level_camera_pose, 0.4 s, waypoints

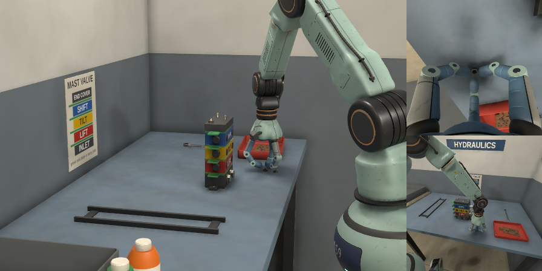R 186 493 1770, 0 100 0, -52 0 85, 19, tips 0 -17 132, 15 8 132, -15 9 132. Base. Camera 505, 0 22 98, 100 0 0
R546623693500600500448500585019t500500500i500500500m500500500 B500500500

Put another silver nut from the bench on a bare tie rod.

R546626693500600500448500586019
